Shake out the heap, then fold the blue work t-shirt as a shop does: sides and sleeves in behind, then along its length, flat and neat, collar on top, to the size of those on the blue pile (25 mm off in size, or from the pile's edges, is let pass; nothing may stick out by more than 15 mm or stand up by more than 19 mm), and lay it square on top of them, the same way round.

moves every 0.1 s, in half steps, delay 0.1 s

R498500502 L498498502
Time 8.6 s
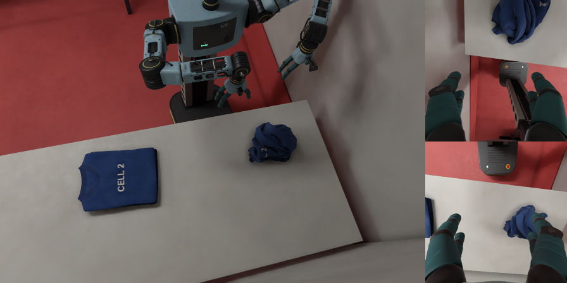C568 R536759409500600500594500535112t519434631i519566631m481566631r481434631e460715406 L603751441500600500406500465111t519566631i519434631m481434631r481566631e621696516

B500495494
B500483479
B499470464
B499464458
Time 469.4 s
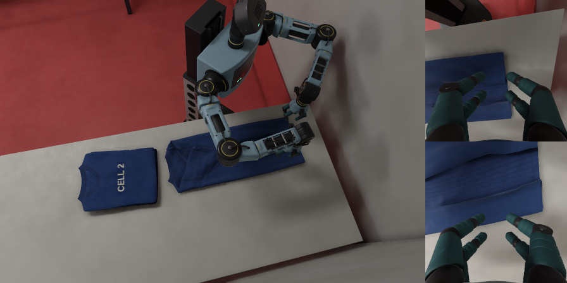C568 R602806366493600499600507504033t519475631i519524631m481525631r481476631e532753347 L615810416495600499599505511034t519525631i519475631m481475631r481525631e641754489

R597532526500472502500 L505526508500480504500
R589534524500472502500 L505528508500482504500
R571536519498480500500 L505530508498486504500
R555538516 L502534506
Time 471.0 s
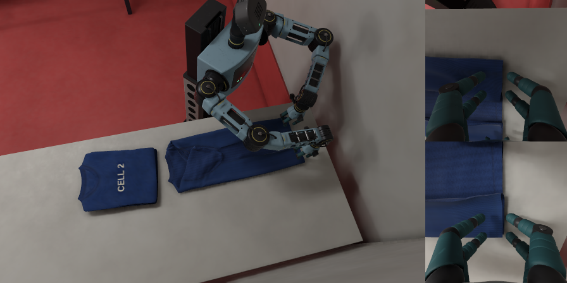C568 R629828373492600498597509524034t519475631i519524631m481525631r481476631e558763365 L617828417491600497597509524034t519525631i519475631m481475631r481525631e641762492

hold
hold
L498500502
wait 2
R498504500 L498506504
R498512500 L498512504
R498518500 L496518504
R496520500 L496520502
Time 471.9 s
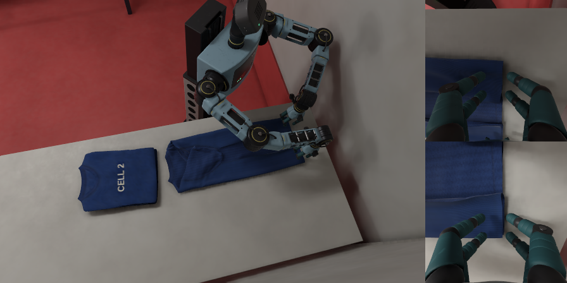C568 R629828373492600498597509524034t519475631i519524631m481525631r481476631e558764365 L617829418491600497597509524034t519525631i519475631m481475631r481525631e641763492

R496518500 L496520502
R496518498 L496518502
Re504500504 L496512502
hold
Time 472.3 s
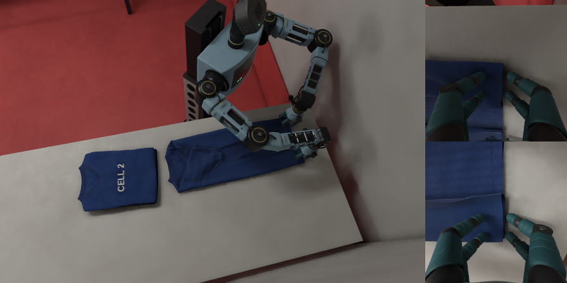C568 R629832373492600497597509524034t519475631i519524631m481525631r481476631e558765366 L616832418491600498597509524034t519525631i519475631m481475631r481525631e641764492

hold
L498500502
hold
hold
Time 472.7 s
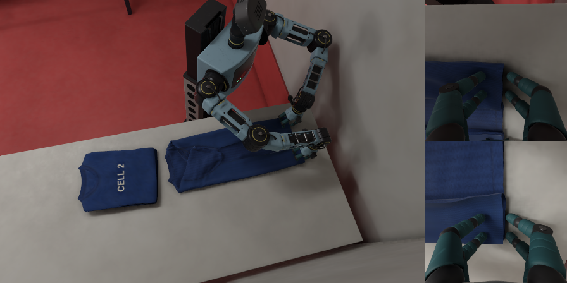C568 R629833373492600498597509524034t519475631i519524631m481525631r481476631e558765366 L616833418491600497597509524034t519525631i519475631m481475631r481525631e641765492

R498500502 L498500502
R498502502 L498502502
R498504502 L498504502
R498506502 L498504500
R498506500 L498504500
R496506500 L498504500
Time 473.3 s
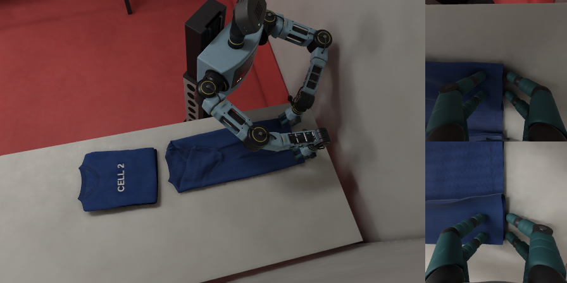C568 R629833373492600498597509524034t519475631i519524631m481525631r481476631e558765366 L616833418491600497597509524034t519525631i519475631m481475631r481525631e641765492

R496506500 L498506502
R496508502 L498506502
hold
Ri500501500
hold
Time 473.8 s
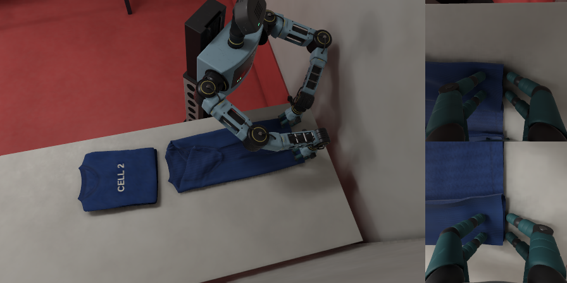C568 R629834373492600498597508524034t519475631i519525631m481525631r481476631e558765366 L616834418492600498597509524034t518525631i519475631m481475631r481525631e641765492

hold
R496506500t500505500i500496500m500496500r500504500 Lt500495500i500505500m500505500r500495500
R496504500 L496504500
R494504500 Lt500495500i500505500m500505500r500495500
R494502500t500505500i500496500m500496500r500504500 L494502500500500500500t500495500i500505500m500505500r500495500
R494502500t500505500m500496500r500504500 L494502500t500495500i500505500m500505500r500495500
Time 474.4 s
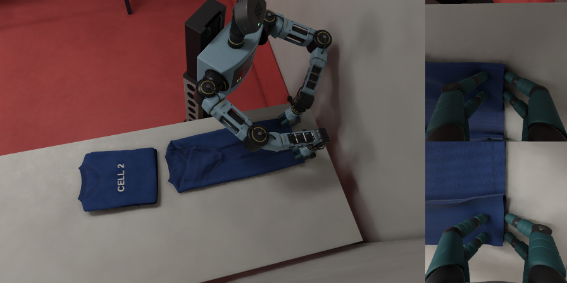C568 R629834373492600498597508524027t519478631i519522631m481522631r481478631e558765366 L616834418492600498597509524025t518521631i519479631m481479631r481520631e641765492

R494502500t500505500i500496500m500496500 L494502500t500495500i500505500m500505500r500495500
R494502500t500505500m500496500r500504500 Lt500495500i500505500m500505500r500495500
R494504500t500505500i500496501m500496501 L496502500t500495500i500505500m500505500r500495500
R494504500t500505500m500496501r500504501 L496502500t500495500i500505500m500505500r500494500
